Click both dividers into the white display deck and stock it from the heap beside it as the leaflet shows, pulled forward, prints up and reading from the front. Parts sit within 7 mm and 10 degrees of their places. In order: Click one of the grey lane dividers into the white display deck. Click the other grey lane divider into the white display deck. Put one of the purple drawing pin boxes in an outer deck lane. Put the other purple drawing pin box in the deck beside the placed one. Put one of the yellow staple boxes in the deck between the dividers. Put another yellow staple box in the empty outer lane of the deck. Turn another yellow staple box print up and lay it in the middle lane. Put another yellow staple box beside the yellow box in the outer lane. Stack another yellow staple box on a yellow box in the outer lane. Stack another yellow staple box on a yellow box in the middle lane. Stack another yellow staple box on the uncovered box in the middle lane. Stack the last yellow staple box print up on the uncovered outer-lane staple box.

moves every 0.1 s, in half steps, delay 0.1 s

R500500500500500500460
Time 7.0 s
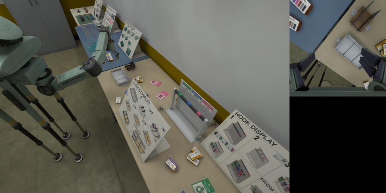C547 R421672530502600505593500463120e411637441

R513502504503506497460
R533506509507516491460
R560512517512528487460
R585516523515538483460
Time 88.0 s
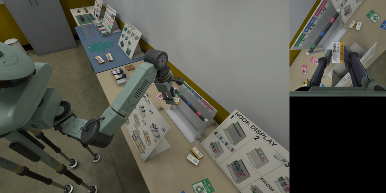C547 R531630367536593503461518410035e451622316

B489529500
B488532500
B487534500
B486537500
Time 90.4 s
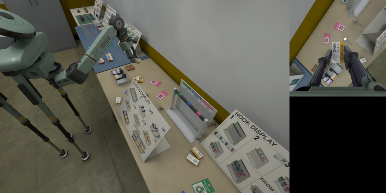C547 R480630462537593503462518410035e400622410

B491522500
B493518500
B494515500
B495512500
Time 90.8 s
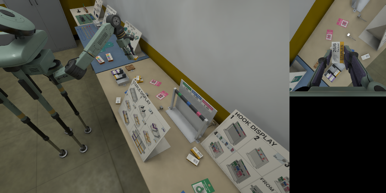C547 R475630470537593503462518409035e397622417

B497508500
B499504500
hold
hold
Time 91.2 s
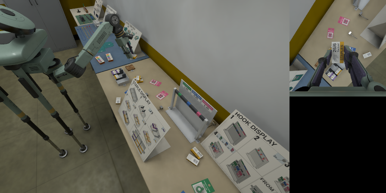C547 R474630473537593503462518409035e395622420

hold
hold
hold
R490516504501506503500
R478536511500512504500
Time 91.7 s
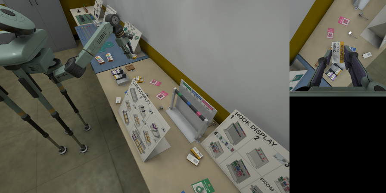C547 R474631473536593503461518410035e395622420

R465562518501518507500
R453580524502524512500
R446592527501528513500
R442600530498532514500
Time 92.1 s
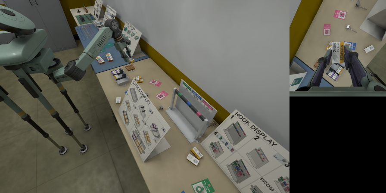C547 R465645477531595499447516417035e394627415

R440602530496532516500
R442600530493532517500
R440602530491532518500e524524516
R440600530488532519500
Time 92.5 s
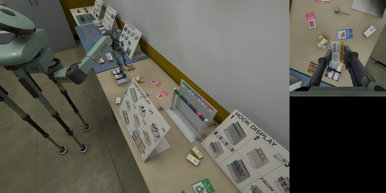C547 R452667483519597488427506432035e397631416

R446592527487532516500
R451584525488530514500
R459566520489522511500
R473546513492516510500
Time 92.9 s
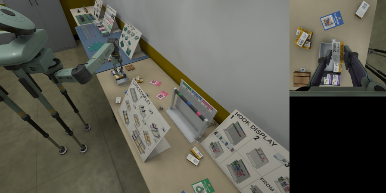C547 R441686489505597476414492449035e402635421

R486522507496508505500
R495506502
hold
hold
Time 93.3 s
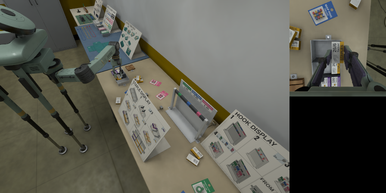C547 R438690490501596473412488454035e403636423

hold
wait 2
R503500499
hold
hold
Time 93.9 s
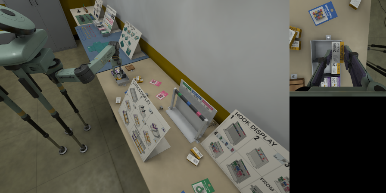C547 R439690490501596473412488454035e403636423

hold
R500518500
R502536501
R504546502
R502546501
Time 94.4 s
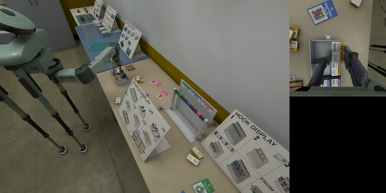C547 R439695490501596473412488454035e404638423

R500538500500500500500e506522496
R500528500e505518498
R500514500e504514500
R500504500500500500510e501506498
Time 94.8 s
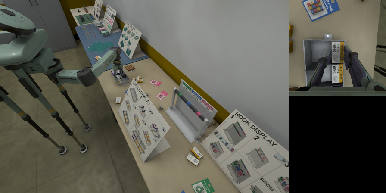C547 R439702490501596473412488454035e406642422

R500500500500500500505
hold
hold
hold
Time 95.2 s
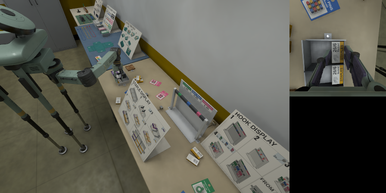C547 R439703490501596473412488454040e406642422

hold
R500480500
R501458498500500500518
R501436492501502498500
R502424479502504494500
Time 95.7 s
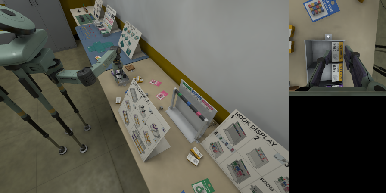C547 R439698490501596473412488454040e405640422

R503440445508512486500
R507464410512520477500
R508486391507524477500e427502405
R509498389499526482500
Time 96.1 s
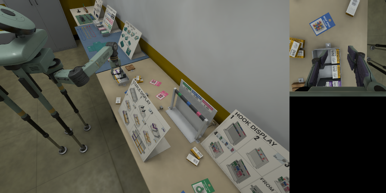C547 R440686478509597478408500461058e395634411

R508510385489528489500
R508516386480528496500
R506518395472528504500
R504520411469526507500
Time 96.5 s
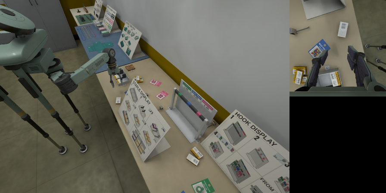C547 R443687454513595470402507480058e383634398

R504516432472520506500
R502510453481512505500
R502504475488506502500
hold
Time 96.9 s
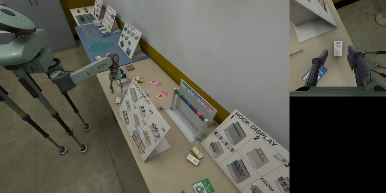C547 R444691438503587451400500494058e383631400

hold
hold
hold
R500520500499502502500
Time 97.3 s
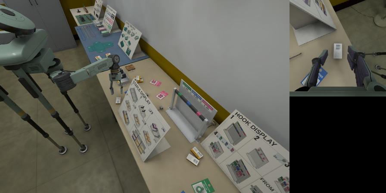C547 R444691438503587450400500495058e383631400

R500538500e510524496
R499554502500502500500
R499558502500502500500
R500552500
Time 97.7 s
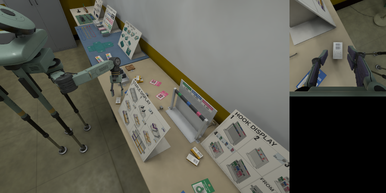C547 R443699438502587450400500496058e386636399

R500538500
R500520500
hold
hold
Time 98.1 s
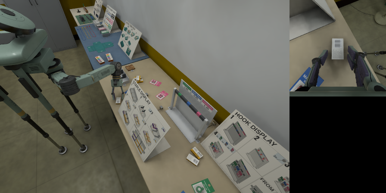C547 R444706438501586450400500497058e387639399

R500500500500500500460
R500500500500500500460
R500500500500500500460
R500500500500500500460
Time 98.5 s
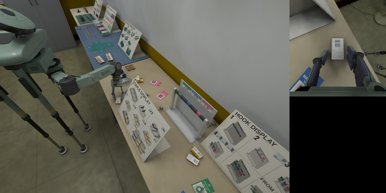C547 R444706438501586450400500496052e387639399

R500500500500500500460
R500500500500500500460
hold
hold
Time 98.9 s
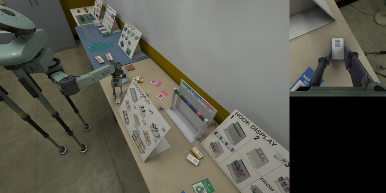C547 R444706438501586450400500496035e387639399

hold
hold
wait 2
R500478500
R499454502
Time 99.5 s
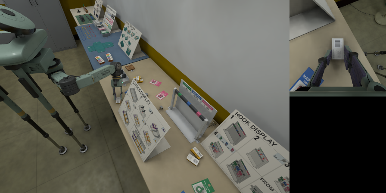C547 R444705438501586450400500496035e387638399

R502424505503500499500
R508408512505498498500
R527420544516490493500
R547444580528482490500
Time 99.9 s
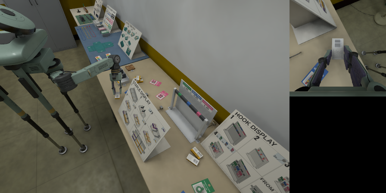C547 R445690440503588453400501495035e384632400

R562464603537478485500
R562476607539476484500e531532513
R558484610545474490500
R557492614550474499500
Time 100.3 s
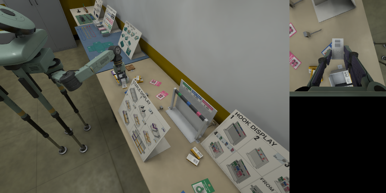C547 R458682465518597484403514479035e391636405

R551498614555474509500
R542502608555474518500
R533508600557476525500
R527512593556476532500
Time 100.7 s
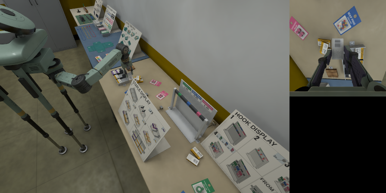C547 R466681485507598520406513468035e399645410

R522514584557478534500
R516514578557478536500
R511516569555480535500
R509518568555482535500
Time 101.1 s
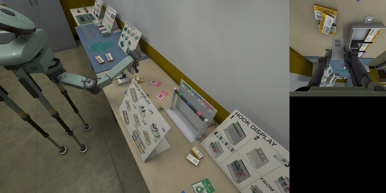C547 R470684504472576559411503454035e411664427

R509530558547486532500
R506544548539488527500
R502554527523494514500
R501556509
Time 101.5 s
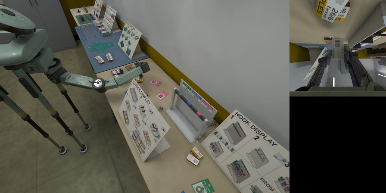C547 R471693514454550573415500447035e415676439

R500546500500500500500
R500532500
R500518500
R500506500500500500523
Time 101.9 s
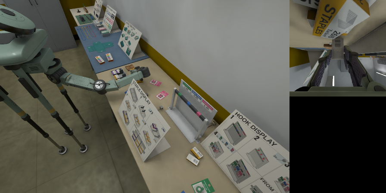C547 R471700514454550573415500447035e415680439

hold
hold
hold
hold
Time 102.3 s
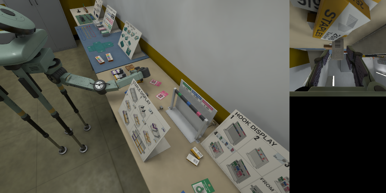C547 R471700514454550573415500447054e415680439

hold
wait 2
R497498501483500489500
R496494505463500479500
R495490507449500471500
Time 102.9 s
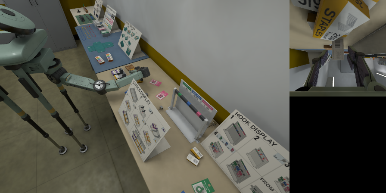C547 R471700515457558569415500447058e415676438

R494492508443500466500e503434499
R496494509441500465500
R495494511439500464500
R494498510439500464500
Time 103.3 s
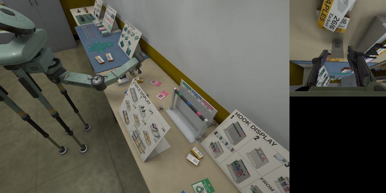C547 R470698517476590538415499447058e415661439

R494500510440500462500
R494502510440500462500
R493504512439500464500
R493508512438500466500
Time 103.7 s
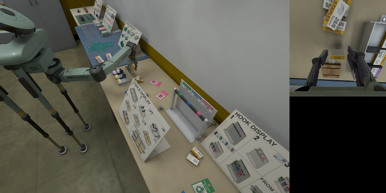C547 R468699519503600495415500447058e416646450

R493512512439500464500
R494514510439498464500
R494516510439498464500
R494518510441500465500e490498604
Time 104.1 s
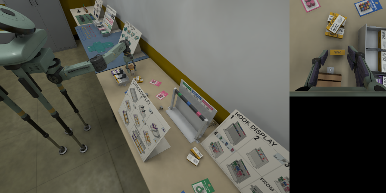C547 R467701521529583453415499447058e415641469

R494518510441500465500e484504608
R494514508448500468500e485516593
R494512508457500474500
R497508503476500486500
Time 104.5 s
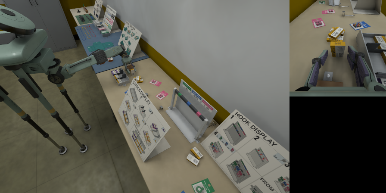C547 R466704523545553428415500447058e412642485

hold
hold
hold
hold
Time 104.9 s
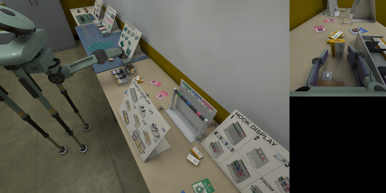C547 R465705523548542423415500447058e411645490

hold
R500500500500500500460
R500500500500500500460
R500502500500500500460
R500500500500500500460
R500500500500500500460
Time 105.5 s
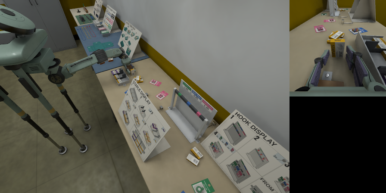C547 R465705523548542423415500447041e411645490

R500500500500500500463
hold
hold
hold
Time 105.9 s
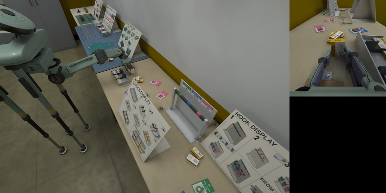C547 R465705523548542423415500447035e411645490

hold
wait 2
R500480500
R500454500
R500426500499500502500e486450497
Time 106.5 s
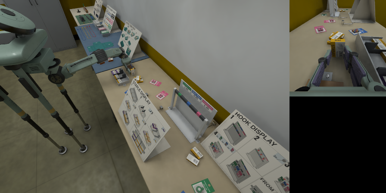C547 R465701523548542423415500447035e411642490

R499416497499498508500e481438494
R493430497494488526500
R486450492490476546500
R482476491488470556500
